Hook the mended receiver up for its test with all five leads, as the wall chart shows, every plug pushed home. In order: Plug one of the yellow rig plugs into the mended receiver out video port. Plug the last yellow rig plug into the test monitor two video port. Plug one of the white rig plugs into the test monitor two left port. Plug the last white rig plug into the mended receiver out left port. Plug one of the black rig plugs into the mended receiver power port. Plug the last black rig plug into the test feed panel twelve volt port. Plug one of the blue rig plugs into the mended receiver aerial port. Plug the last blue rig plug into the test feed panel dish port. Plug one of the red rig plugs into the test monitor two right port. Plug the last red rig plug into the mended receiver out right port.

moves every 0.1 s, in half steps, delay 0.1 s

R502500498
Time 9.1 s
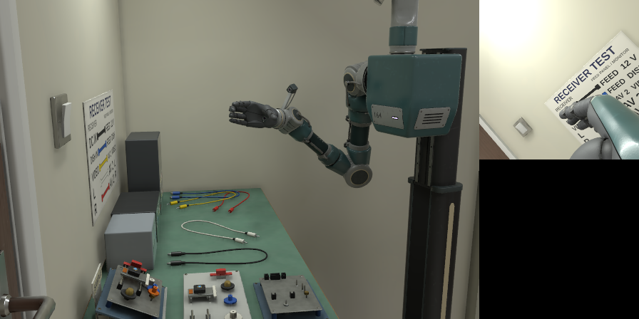C512 R513539584490496401405472511096t515488623i521606624m504606625r487607622l472604602e603599651

Rm500498500
Ri498500500m500481499r500489501l500498501
Ri496500500m500456485r500458494l502476507
R502498498i495500500m502444462r502436467l506446496
Rm502457456r503448447l507438468
Ri498500500m502481468r502476454l504461454
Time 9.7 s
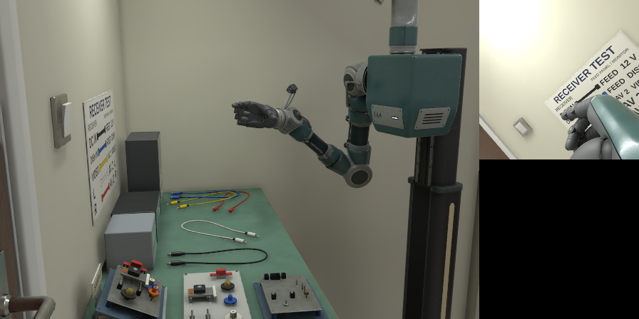C512 R513539584490496401405472511074t515488623i516605624m505548592r489544592l477551599e603599651

Rm501495486r501496475l502487462
Rm500499493r500500493l500501483
Rm500500495
Rr500500498 B501504500
Rl501500499 B505514500
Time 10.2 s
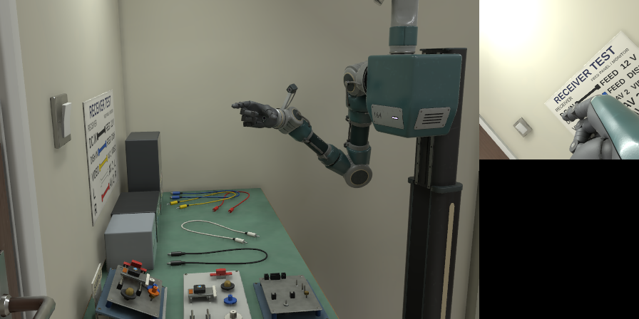C512 R513538584490496401405472511072t515488623i516605624m506544575r490540568l478539561e603599651

B510528500
B516542500
B520553500
B522560500
B522561500
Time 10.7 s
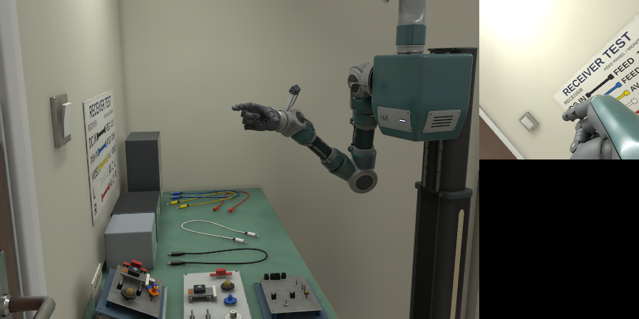C512 R513538564490496401405472511072t515488623i516605624m506544574r490540566l479539560e603599635

B521559500
B519553500
B516544500
B512532501
B507517500
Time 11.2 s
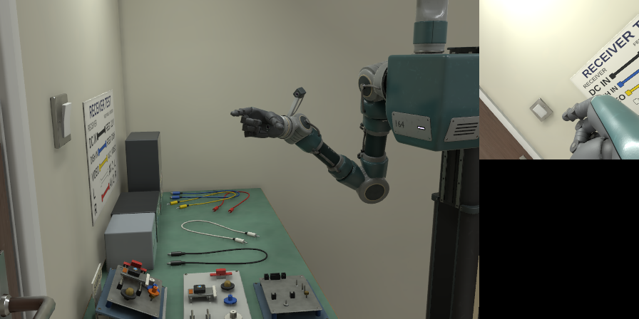C512 R513538535490496401405472511072t515488623i516605624m506544574r490540566l479539560e603599605

hold
hold
hold
hold
hold
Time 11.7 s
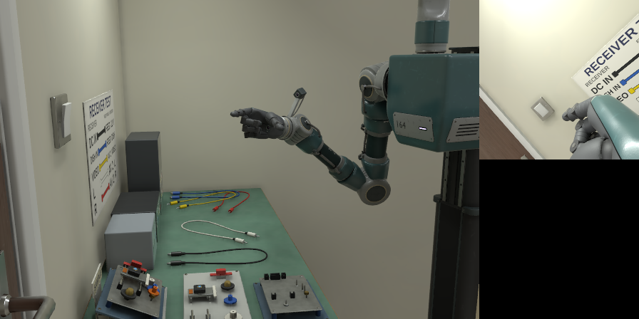C512 R513538534490496401405472511072t515488623i516605624m506544574r490540566l479539560e603599601

hold
hold
hold
hold
R502500504t500505501i499495501
R499502508t500511501i499489501
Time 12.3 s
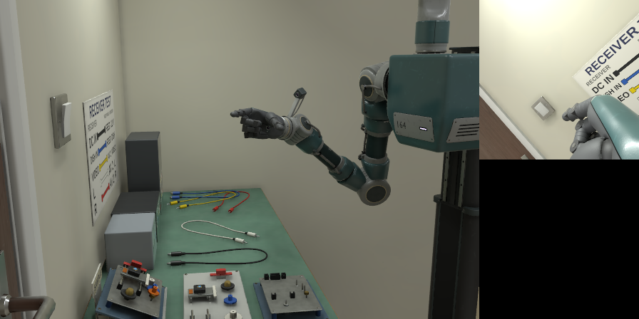C512 R513538533490496401405472511072t515488623i516605624m506544574r490540566l479539560e603599601

Rt500511501i500489501
Rt500511500i500488497
Rt500510495i500487488
Rt500512488i501486483
Rt500512483i501489486
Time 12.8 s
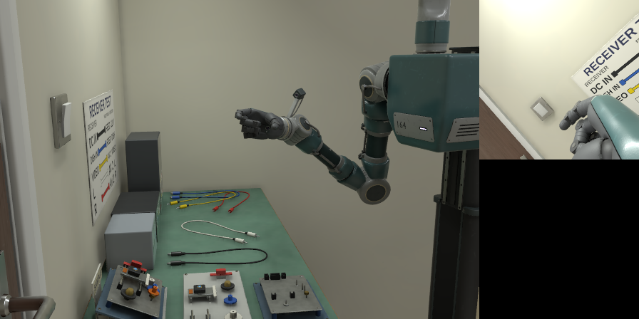C512 R512539534490496401405472511043t515506622i515583618m506544574r490540566l479539560e603598602

Rt501509486i502490493
Rt501511492i501490498
Rt501511498i501488500
R504500496t501512499i500495500
Ri501495500
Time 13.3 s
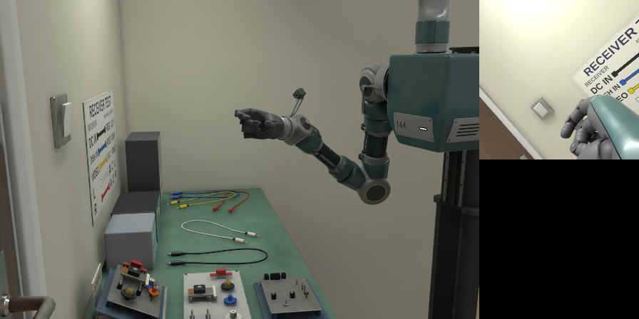C512 R512539534490496401405472511017t517523607i517567608m506544574r490540566l479539560e603599602

Rt501505500i501496500
R502498498t500504500
Rt500501498i501493497m500500499r500501499l500500499
Rt500498500i500499500m501500500r500501500
R500496500498500500500t500499499i500498499m501500500
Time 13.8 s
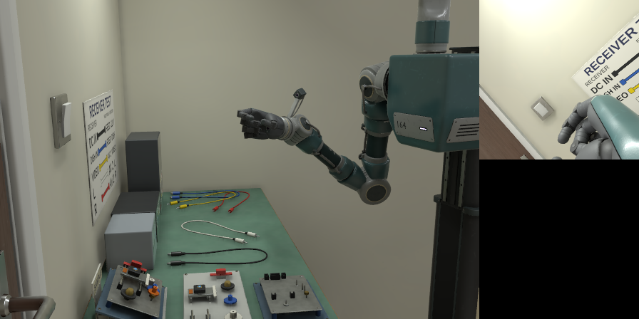C512 R513539534490496401405472511006t517531605i519560607m506544574r490540566l479539560e603599602

R498492504492500495500t501508497i501493497m500500498r500500498l500500498
R493486509483500493500t500502501i499502501m499500500r500499500l500500501e498498504
R489478515475498488500l500500501e494498505
R482472521467498485500r500500501e490498505
R478466528459496481500m500500501e488500501
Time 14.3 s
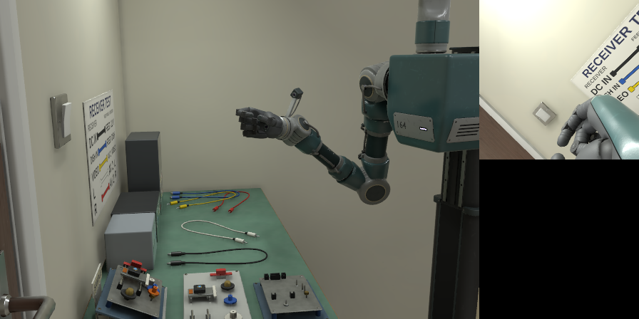C512 R511536536490486401403478513004t518533606i518560607m506543573r490540566l479539559e602599602

R473462536452496478500e486500503
R468456548444494475500e484500503
R463454557436492473500e482498503
R458456569430490470500e482498501
R456458579422488470500e480500500
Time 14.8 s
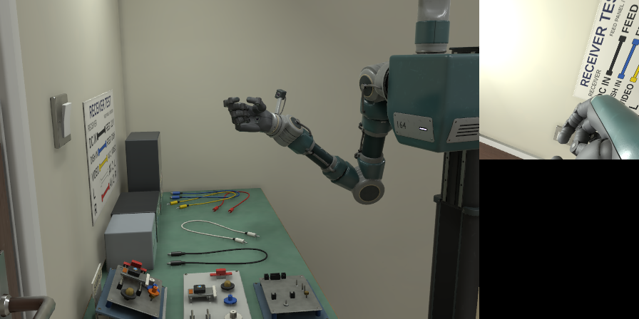C512 R502523549488443419401506511007t517531607i518563608m506543574r490540566l478539560e597598602

R452460592416486469500e478500500
R449468604408484469500e478498502
R447476614402482470500e476498500
R446488622396480474500e474498500
R445500630391478477500e472498500
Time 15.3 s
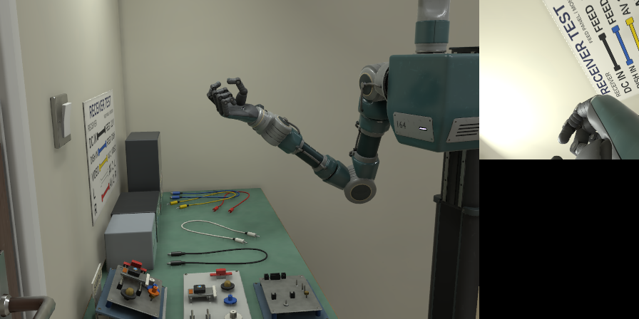C512 R489514578475406478406529481007t517531607i518563608m506543574r490540566l478539560e591598603

R445514636385478483500e472496502
R444530642381478486500e470494504
R450542644376480492500e468494503
R457554641376482498500e468494503
R463566635375488504500e467492505
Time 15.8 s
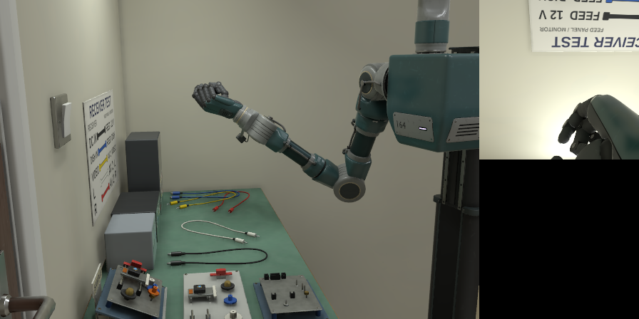C512 R476520612462424553415505447007t517531607i518563608m506543574r490540566l478539560e585597603

R470576628375494510500e465488507
R476584620374500516500e465488507
R483588611376506522500e463486507
R490588600379512526500e463486507
R497588588385518529500e465484509
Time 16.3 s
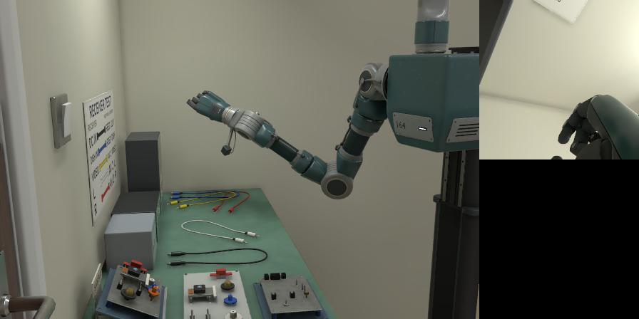C512 R467546648462514591423440478007t517531607i518563608m506543574r490540566l478539560e575594605

R502586574389524529500e465484509
R505580561395528530500e465484509
R508574547403532528500e467484507
R511568535410534527500e471484508
R514560525418536523500e473482508
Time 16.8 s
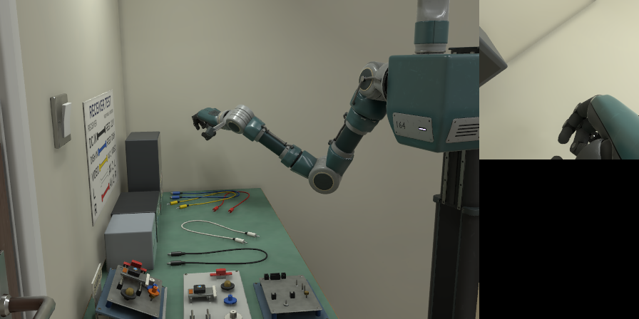C512 R467567662466573560442434547007t517531607i518563608m506543574r490540566l478539560e569591607

R515552517426536522500e475484508
R513546509434534519500e477486506
R512538505441532515500e479486508
R512530503449530512500e481486509
R512524501457526511500e483488507
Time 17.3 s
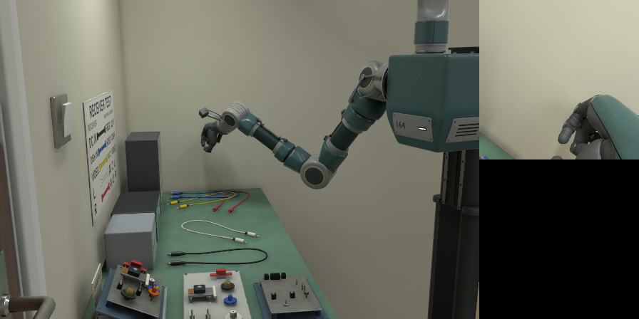C512 R470583665461591513475476594007t517531607i518563608m506543574r490540566l478539560e563587609

R510520497465522507500e488490505
R506514495474518504500e490490505
R506508496482512503500e492492503
R504504498490506501500e494496502
hold
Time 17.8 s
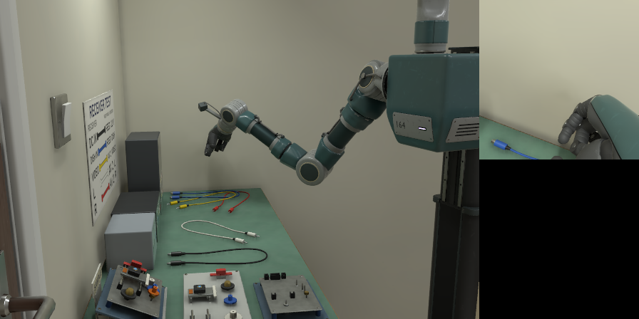C512 R471587664457590497491499600007t517531607i518563608m506543574r490540566l478539560e561585609

hold
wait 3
R504496500
hold
hold
R502498498
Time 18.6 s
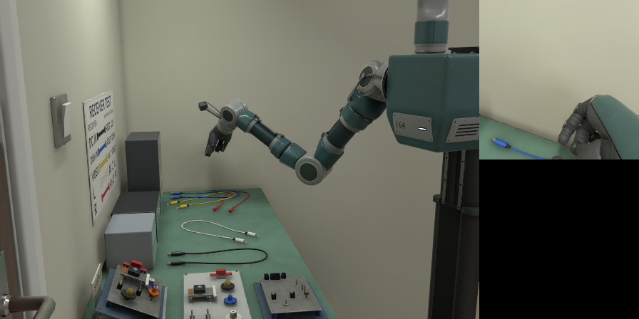C512 R471587664457590496492500600007t517531607i518563608m506543574r490540566l478539560e560585609

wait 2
R486522497500502502500
R466550493
R449582490
R439594491
R439598491
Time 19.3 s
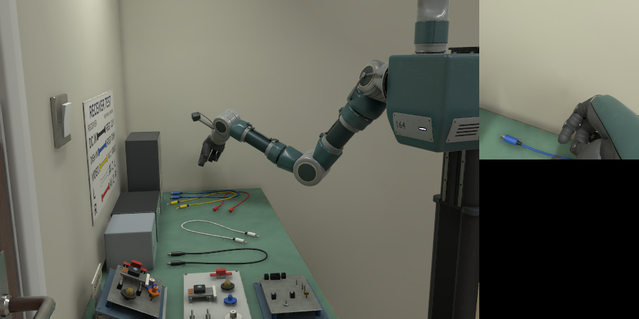C512 R463598663456590497492500600007t517531607i518563608m506543574r490540566l478539560e558585607

R445588492
R458568495
R472546496
R486522497
hold
